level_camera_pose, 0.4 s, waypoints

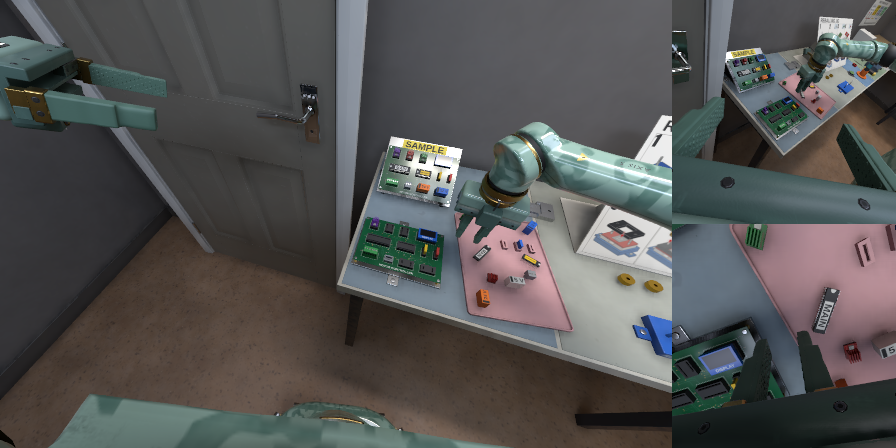R 290 449 321, -1 100 0, 90 1 -44, 27. L -212 141 288, 88 37 30, 37 -16 -91, 110. Base. Camera 515, 0 79 61, 100 0 0
R572612330499600500590501456027 L447535322588537530537484409110 B500500500

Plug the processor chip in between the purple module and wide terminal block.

R584615327500600499564500424027
